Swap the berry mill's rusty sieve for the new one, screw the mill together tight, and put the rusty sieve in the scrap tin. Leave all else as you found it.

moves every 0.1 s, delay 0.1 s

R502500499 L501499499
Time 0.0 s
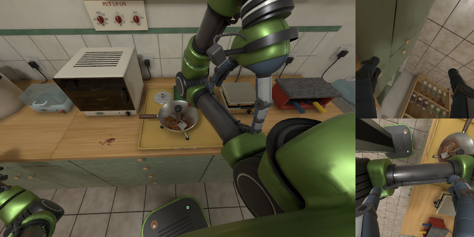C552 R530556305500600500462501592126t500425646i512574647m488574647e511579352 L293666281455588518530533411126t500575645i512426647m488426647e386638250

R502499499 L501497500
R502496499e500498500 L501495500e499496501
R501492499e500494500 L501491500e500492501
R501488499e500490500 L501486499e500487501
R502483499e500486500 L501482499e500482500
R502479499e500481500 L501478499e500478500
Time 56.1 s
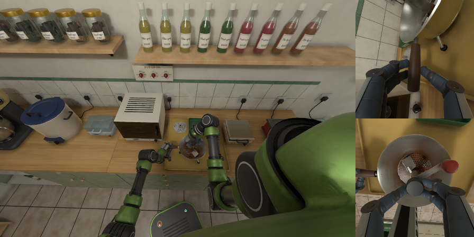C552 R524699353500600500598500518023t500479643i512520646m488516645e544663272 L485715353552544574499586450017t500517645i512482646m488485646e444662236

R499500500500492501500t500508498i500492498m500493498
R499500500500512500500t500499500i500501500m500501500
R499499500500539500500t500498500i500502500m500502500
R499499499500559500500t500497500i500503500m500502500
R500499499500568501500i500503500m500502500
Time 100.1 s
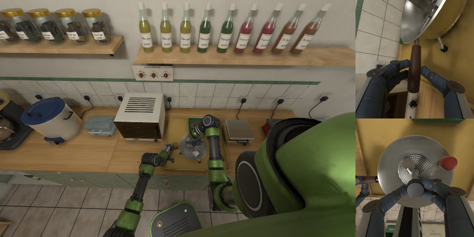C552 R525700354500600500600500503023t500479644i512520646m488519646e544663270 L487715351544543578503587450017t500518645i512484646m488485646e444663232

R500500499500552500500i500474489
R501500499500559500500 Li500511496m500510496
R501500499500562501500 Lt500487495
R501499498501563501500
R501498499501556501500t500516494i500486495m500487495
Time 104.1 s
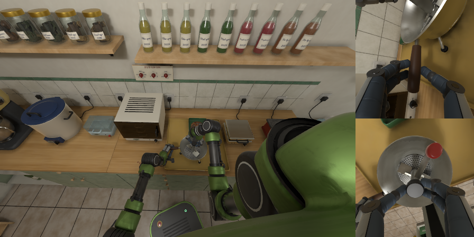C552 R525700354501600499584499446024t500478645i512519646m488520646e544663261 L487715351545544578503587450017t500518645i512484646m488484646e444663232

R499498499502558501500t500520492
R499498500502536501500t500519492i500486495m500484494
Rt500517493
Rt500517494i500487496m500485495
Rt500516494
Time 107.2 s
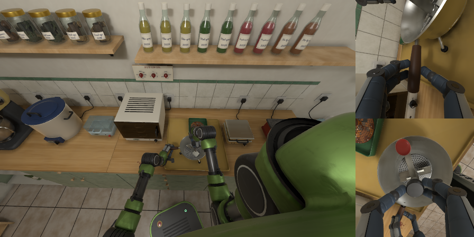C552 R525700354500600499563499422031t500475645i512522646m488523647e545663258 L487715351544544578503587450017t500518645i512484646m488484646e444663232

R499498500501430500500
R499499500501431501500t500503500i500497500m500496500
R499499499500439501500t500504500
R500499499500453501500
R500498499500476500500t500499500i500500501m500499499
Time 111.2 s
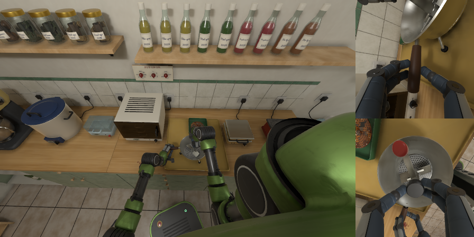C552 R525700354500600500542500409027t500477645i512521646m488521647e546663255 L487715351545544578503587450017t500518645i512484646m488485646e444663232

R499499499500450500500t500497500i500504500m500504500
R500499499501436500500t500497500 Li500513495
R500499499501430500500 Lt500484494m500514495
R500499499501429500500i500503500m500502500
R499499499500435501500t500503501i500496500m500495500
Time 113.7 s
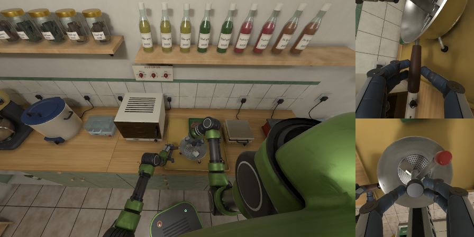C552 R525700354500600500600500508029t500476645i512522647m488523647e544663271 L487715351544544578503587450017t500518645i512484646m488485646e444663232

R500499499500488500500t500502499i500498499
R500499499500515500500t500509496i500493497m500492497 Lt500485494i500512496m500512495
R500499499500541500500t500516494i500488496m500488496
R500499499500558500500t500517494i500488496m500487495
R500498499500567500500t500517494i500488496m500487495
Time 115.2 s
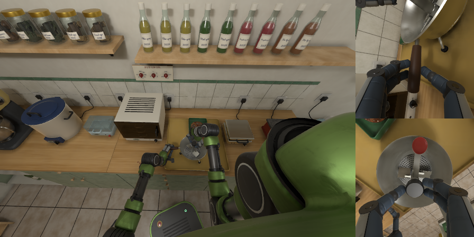C552 R525700354501600500588499453033t500474644i512523646m488524646e545663261 L487715351545544578503587450017t500518645i512484646m488485646e444663232

R500499500500435501500t500503501i500497501m500496501
R500498499500445501500t500503501i500497501m500496501
R500498499500464500500t500503501
R500498499500487500500t500499500i500499500m500499500
R500499499499515500500t500511496i500492497m500491497
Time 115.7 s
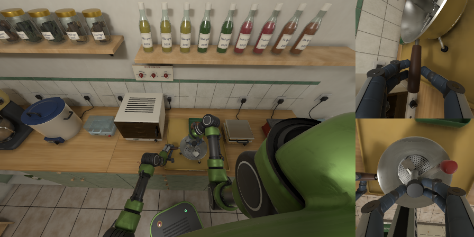C552 R525700354500600501598500521029t500475646i512521647m488522647e544663273 L487715351545544578503587450017t500518645i512484646m488485646e444663232

R500499498499541500500t500522491i500484494m500483494
R500499499500559500500t500526488i500481492m500479491
R500499498500567500500t500524490i500483494m500480492
R500498498501570501500i500483494m500479492
R499498498501571501500
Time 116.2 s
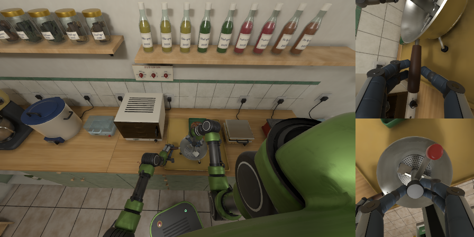C552 R525700354501600498585499447024t500478644i512518645m488520646e544663261 L487715351545544578503587450017t500518645i512484646m488485646e444663232

R499498499502559501500
R498498500502537501500i500484494m500480492
hold
R499498500502505500500t500522491i500484494
R499498500t500521492
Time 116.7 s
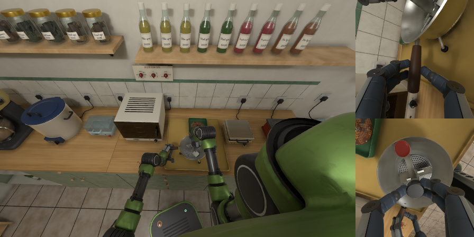C552 R525700354500600499546500411024t500479644i512518646m488521646e545663255 L487715351544544578503587450017t500518645i512484646m488485646e444663232

Rm500480493
R499498500501501500500t500516494i500488496m500485495
R499498499501507500500t500506499i500496499m500495499
R499498499500508500500t500499500i500501500m500501500
R499498499500488500500t500498500i500502500m500502500
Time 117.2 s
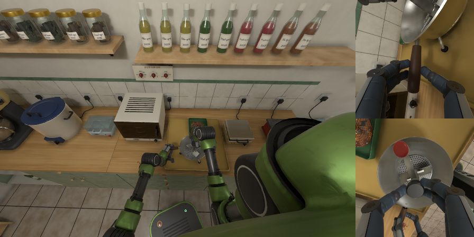C552 R525700354500600500542500409026t500477645i512519646m488522647e546663255 L487715351544544578503587450017t500518645i512484646m488485646e444663232

R499499499500461500500t500497500i500503500m500503500
R499499499500441500500m500503500
R499499499501433500500
R500498500501430501500
R500499499501431501500t500502501i500498501m500495500
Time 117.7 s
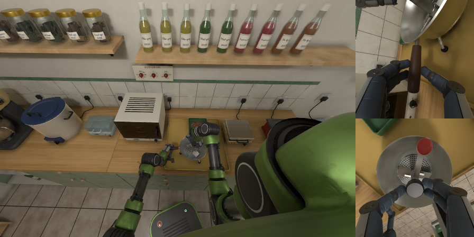C552 R525700354501600500593499463032t500474645i512522646m488525647e544663263 L487715351545544578503587450017t500518645i512484646m488485646e445663232

R500499499500439501500t500503501m500495500
R500499499500453501500
R500499499499476500500t500505499i500496499m500496499
R500499499499500500500t500517493i500486495m500487495
R500499499500529500500t500525488i500480492m500481492
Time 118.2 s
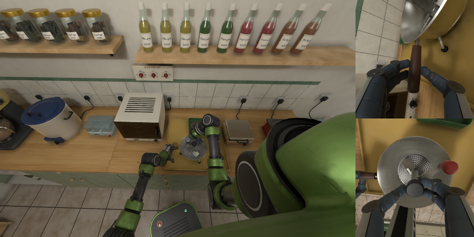C552 R525700353500600500598500520026t500477645i512520647m488521646e544663273 L487715351545544578503587450017t500518645i512484646m488485646e444663232

R500499499500551500500t500520491i500484494m500484494
R500498499500564500500t500516495i500487496m500487496 Li500513495m500513495
R500498499501569500500t500515495i500488496
R500498499501571501500t500517494i500486495m500485495
R500498499502568501500t500514495i500489496m500488496
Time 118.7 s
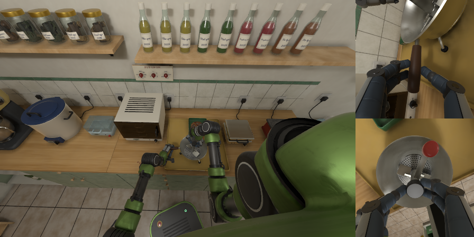C552 R525700354501600498579498438024t500478644i512519646m488520646e545663260 L487715351545544578503587450017t500518645i512484646m488485646e444663232

R499498500502554501500t500505499i500496499m500496499
R499497500502533500500t500499500i500501500m500501500
R499498499501497500500t500498500i500502500m500502500
R499499499501464500500t500497500i500503500m500503500
R499499499501442500500t500497500i500503500m500503500
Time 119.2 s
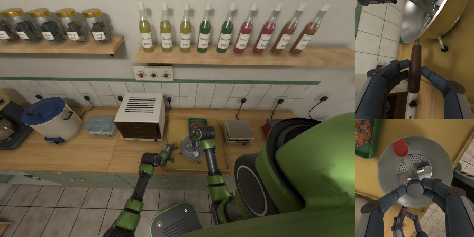C552 R525700354500600499556499417029t500475645i512521646m488522646e545663256 L487715351545544578503587450017t500518645i512484646m488485646e444663232

R499499499501433500500m500503500
R499498500501430501500t500498500
R500499500500431501500t500503501i500497500m500496500
R500499499500439501500
R500499499500452500500
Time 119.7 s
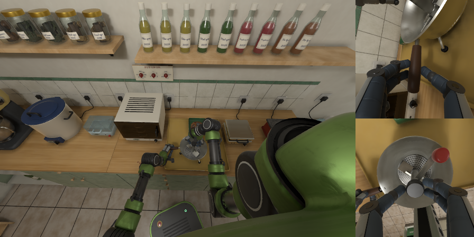C552 R525700354500600500600500500030t500475646i512522647m488522646e544663269 L487715351544544578503587450017t500518645i512484646m488485646e444663232

R499498499500476500500t500503499i500498499
R499498499499500500500t500513495i500490497m500491497
R500499498499529500500t500521491i500484494m500484494
R500499498500551500500t500515494i500488496m500487495
R500498498500564500500t500515494i500488496m500486495
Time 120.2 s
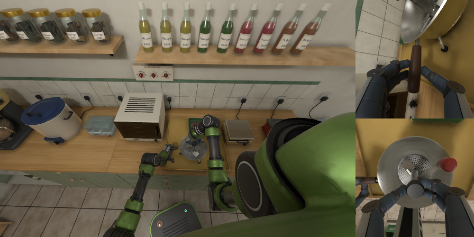C552 R525700354501600499600499494024t500478644i512519646m488521646e544663268 L487715351545544578503586450017t500518645i512484646m488485646e444663232

R500498498501569501500t500518494i500487496m500484495
R500498499501571501500t500521492i500484495m500481494
R500498499502569501500t500517494i500487496m500485495
R499498500502554501500t500506498i500496499m500495499
R499498500502533501500t500499500i500501500m500501500
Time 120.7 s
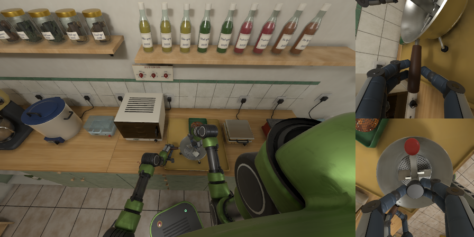C552 R525700354500600499552499414025t500478644i512519646m488521646e545663256 L487715351545544578503587450017t500518645i512484646m488485646e444663232

R499498500501497500500t500497500i500502500m500502500
R499499499501465500500t500496500i500503500m500503500
R499499499501442500500
R499499499501433500500
R499498500501430500500i500504500m500502500
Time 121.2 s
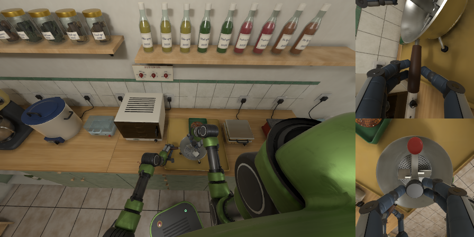C552 R525700354501600499583499445033t500474645i512522646m488525647e545663260 L487715351545544578503587450017t500518645i512484646m488485646e445663232

R499499500501431501500t500502501i500498500m500496500
R500499499500439501500t500503501m500495500
R500498499500453501500t500503501
R500498499500476500500t500499500i500501500m500499500
R500499499500500500500t500511496i500493498m500492497
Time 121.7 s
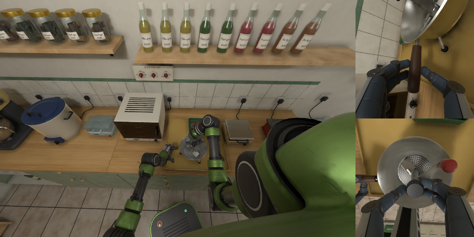C552 R525700353500600500598500521029t500475646i512521646m488522647e544663272 L487715351545544578503586450017t500518645i512484646m488485646e444663232

R500499499499529500500t500517493i500488496m500487495
R500499499499551500500t500512496i500491498m500490497
R500499499500564500500t500513496i500491498m500489497
R500498499501569500500t500516495i500490497m500486496
R500498499501570500500t500518494i500487496m500484495
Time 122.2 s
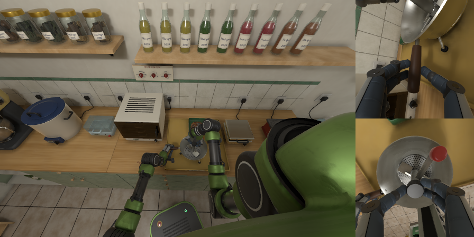C552 R525700354501600499590499455024t500478644i512519646m488520646e544663262 L487715351545544578503587450017t500518645i512484646m488485646e444663232

R499498499502567501500t500520492i500486495m500483494
R499498500502548501500t500521491i500485494m500482493
Ri500484494
Rt500519492i500485494
Rt500518493m500483494
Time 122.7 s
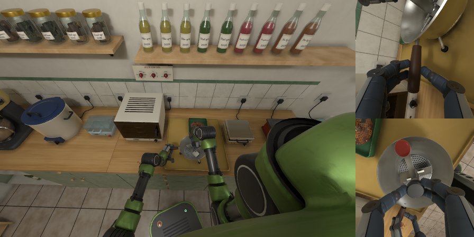C552 R525700354500600499547499411024t500479644i512519646m488520646e545663255 L487715351544544578503587450017t500518645i512484646m488485646e444663232

Ri500486495
hold
R499498499501503500500t500509497i500493498m500491497
R499498499501509500500t500500499i500499500m500499500
R499498499501499500500t500498500i500501500m500501500
R499499499500474500500t500497500i500502500m500502500
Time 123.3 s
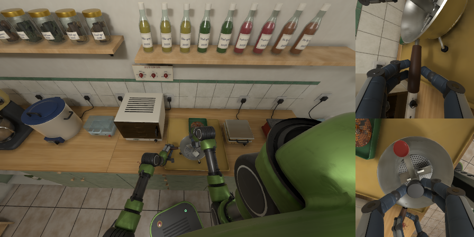C552 R525700354500600500542500409026t500477644i512520646m488522647e546663255 L487715351544544578503587450017t500518645i512484646m488485646e444663232

R499499499500450500500t500497500i500503500m500503500
R499499499500436500500
R500499499501431500500i500502500
R500499500501429501500i500503500m500503500
R500498500501435501500t500502501i500497500m500496500
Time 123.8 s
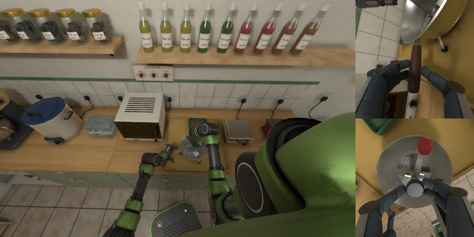C552 R525700354501600500593499463033t500474644i512523646m488525647e544663265 L487715351545544578503587450017t500518645i512484646m488485646e444663232

R499498500500445501500m500495500
R499498499500464501500
R499499498499487500500t500504501
R500499499500515500500t500506498i500496499m500495498
R500500499500541500500t500518493i500486495m500485494
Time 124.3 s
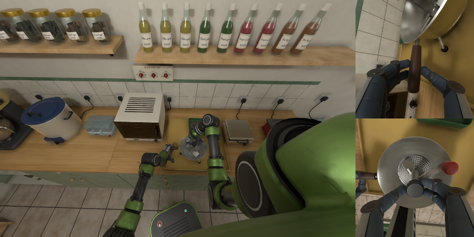C552 R525700354500600500598500520028t500476646i512521646m488522647e544663272 L487715351544544578503587450017t500518645i512484646m488485646e444663232

R500499499500559500500t500528486i500478491m500476490
R500499498500567500500t500524489i500481493m500479492
R500498498500570501500t500523490m500479492
R500498499501571501500
R499498499502562501500t500512496i500491497m500489497
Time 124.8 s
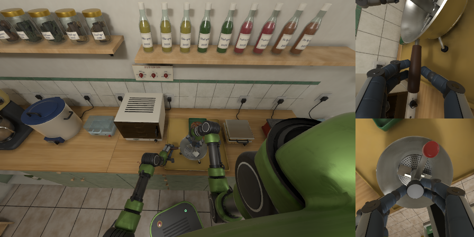C552 R525701354501600498578498438024t500479644i512519645m488521646e545663258 L487715351545544578503587450017t500518645i512484646m488485646e444663232

R499498500502545500500t500501500i500500501m500500501
R499498500502515500500t500498500i500501500m500501500
R499498499501479500500t500497500i500502500m500502500
R499499499501451500500t500497499i500502499m500502499
R499499499501436500500
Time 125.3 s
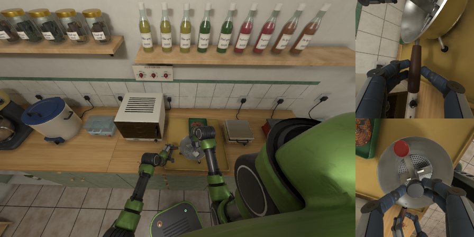C552 R525700354500600499556499417030t500476644i512521646m488523647e545663257 L487715351545544578503587450017t500518645i512484646m488485646e444663233

R499499500501431501500t500499500
R500499500501429501500i500503500m500502500
R500498500500435501500t500501502i500498501m500496501
R500498499500445500500t500502501
R499498499500464500500t500503501
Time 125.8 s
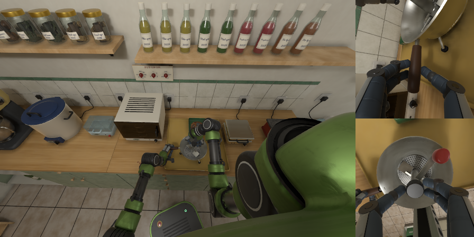C552 R525700354500600500600500501032t500474645i512523646m488524647e544663271 L487715351545544578503587450017t500518645i512484646m488485646e444663232

R499499498500488500500t500500501i500501500m500499499
R500499499500515500500t500511497i500493498m500491497
R500499499500541500500t500516494i500488496m500487495
R500499499500558500500t500511496i500492498m500490497
R500499499500567501500t500511496i500493498m500490497
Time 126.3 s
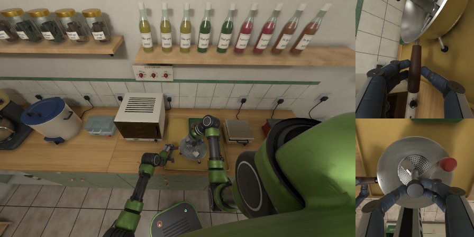C552 R525700354501600500600499494025t500478645i512519646m488521646e544663267 L487715351545544578503587450017t500518645i512484646m488485646e445663232

R500499499501570501500t500512495i500492497m500489496
R500499499501571501500t500514495i500490497m500488496
R500498499502562501500t500507498i500495499m500494498
R499498500502545501500t500500501i500500501m500500501
R499498500502515500500t500498500i500502500m500502500
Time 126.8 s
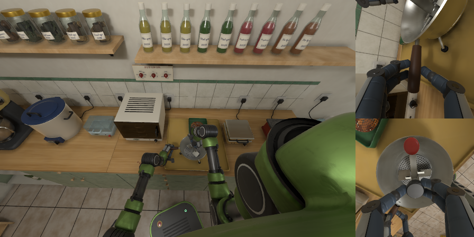C552 R525701354500600499551499414026t500478645i512519646m488521646e546663255 L487715351545544578503587450017t500518645i512484646m488485646e444663232

R499499499501479499500t500497500i500503500m500503500
R499499499500451499500t500496499i500504499m500503499
R499499499500436500500t500497500
R499499500500430501500i500504500m500503500
R500499500501429501500
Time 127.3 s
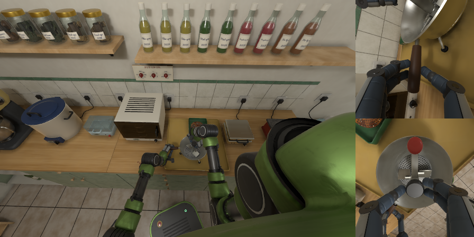C552 R525700354501600499583499444034t500473645i512524646m488525646e545663262 L487715351545544578503587450017t500518645i512484646m488485646e445663232

R500498499501434501500t500503501i500497501m500496501
R500498499500445501500
R499498499500464501500t500504500m500495500
R499499499500488500500t500501500i500499500m500498500
R500499499500515500500t500509497i500493498m500493498
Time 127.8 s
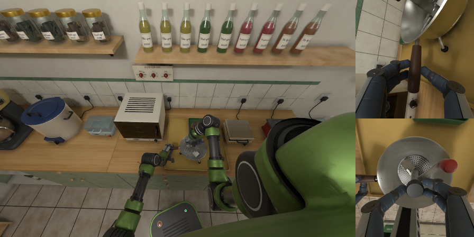C552 R525700354500600500598500521029t500476646i512522647m488522647e544663273 L487715351545544578503586450017t500518645i512484646m488485646e444663232

R500500499499541500500t500517494i500488496m500487495
R500499499500559500500t500512496i500492497m500490496
R500499499500567500500t500512496i500493498m500490497
R500498499501570500500t500513495i500491497m500489496
R500499499501570501500t500516495i500489497m500487496
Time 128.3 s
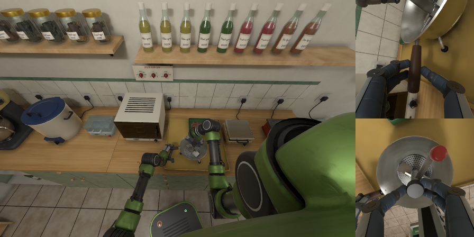C552 R525701354501600499589499455025t500478645i512519646m488521646e544663261 L487715351545544578503587450017t500518645i512484646m488485646e444663232

R499498499502558501500t500518493i500488496m500485495
R499498499502536501500t500520492i500485495m500483494
Rt500520492m500482494
Rm500483494
Rt500519492i500486495
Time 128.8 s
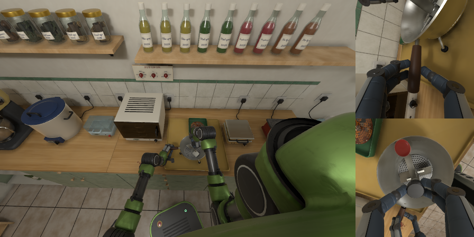C552 R525701354500600499547500412024t500479644i512519646m488521646e546663255 L487715351544544578503587450017t500518645i512484646m488485646e444663232

hold
R499498499501501500500t500514495i500489496m500488496
R500498499501506500500t500505499i500496499m500496499
R500498499501508500500t500499500i500501500m500501500
R500498499500488500500t500498500i500502500m500502500
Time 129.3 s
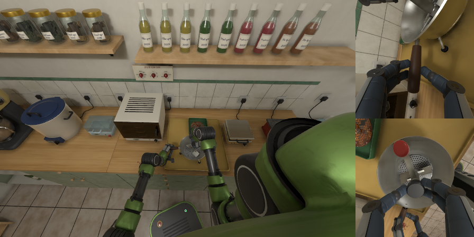C552 R525701354500600500542500409026t500478645i512520646m488522646e546663254 L487715351544544578503587450017t500518645i512484646m488485646e444663232

R499499498500461500500t500497500i500503500m500503500
R500499499500441500500t500497500i500503500m500503500
R500499499500432500500
R500499499501430500500
R499499499501431501500t500503500i500497500m500496500
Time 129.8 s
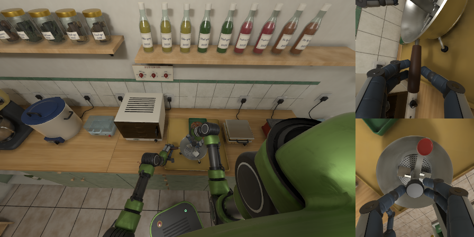C552 R525701354501600500593499463033t500474645i512524646m488525646e544663263 L487715351545544578503587450017t500518645i512484646m488485646e445663232

R499499499500440501500
R500498499500453501500m500495500
R500499499500476500500i500499500m500498500
R500499499500500500500t500514495i500490497m500489496
R500499499499529500500t500527488i500480492m500480492
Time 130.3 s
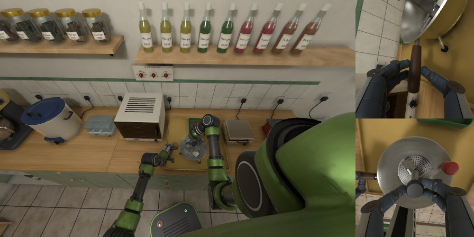C552 R525700354500600501598500520027t500477645i512520646m488522646e544663272 L487715351545544578503586450017t500518645i512484646m488485646e445663232

R501499499499551500500t500531485i500477491m500476490
R501499498500564500500t500528487i500481492m500477491
R500498498501569500500i500481493m500477491
R500498498501571501500t500526488i500482493
R500498498501569501500t500520492i500487495m500483494
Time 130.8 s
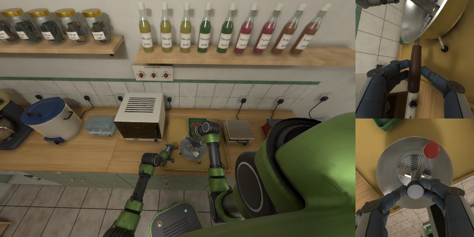C552 R525701354501600499579498439023t500479644i512518645m488521646e545663259 L487715351545544578503587450017t500518645i512484646m488485646e444663232

R499498499502555501500t500507498i500495499m500494499
R499498500502534501500t500499500i500501500m500501500
R498498500502497500500t500498500i500502500m500502500
R499499499501464500500t500497500i500502500m500502500
R499499499501442500500m500502500
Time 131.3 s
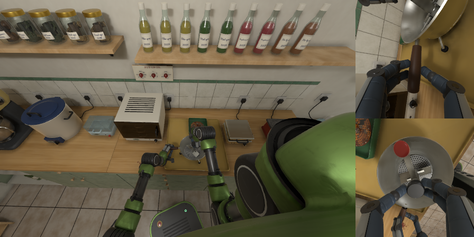C552 R525701354500600499556499417029t500476644i512521646m488524646e545663256 L487715351545544578503587450017t500518645i512484646m488485646e444663233

R499499500501433500500t500498500
R499498500501430501500
R499498500501431501500t500502501i500499501m500496500
R500498499500439501500
R500499499500453500500
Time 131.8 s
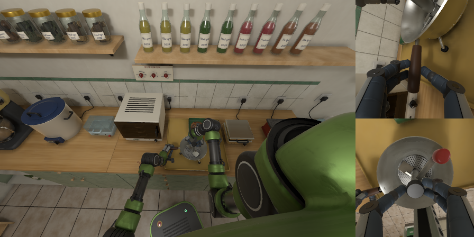C552 R525701354500600500600500501029t500476645i512521647m488523647e544663269 L487715351545544578503587450017t500518645i512484646m488485646e444663232

R500499499500476500500t500499500m500499500
R500499499500500500500t500511496i500491497m500492497
R500499499500529500500t500517493i500487495m500487495
R500499499500551500500t500513496i500491497m500490497
R500499499500564500500t500514496i500491497m500489497
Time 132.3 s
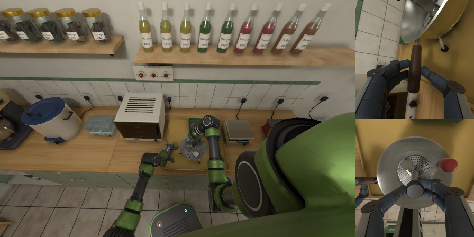C552 R525701354501600500600499494024t500478644i512518646m488521646e544663268 L487715351545544578503587450017t500518645i512484646m488485646e444663232

R500498499500569501500t500516494i500489496m500487496
R500498499501570501500t500518493i500487495m500485495
R499498499501568501500t500515495i500489496m500488496
R499498499502554501500t500505499i500496499m500496499
R499498500502533500500t500499500i500501500m500501500
